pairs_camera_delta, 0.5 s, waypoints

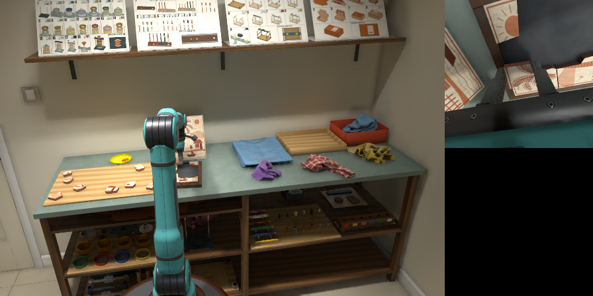R -224 65 1920, 2 91 41, 5 41 -91, 43. Base. Camera 905, -3 -91 -42

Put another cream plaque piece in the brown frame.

position x=+1 y=+2 z=+3 rotation rx=+0.0 ry=-2.4 rz=-1.3 grip=-6 | base forward=+0 left=+0 turn_left=+0.0
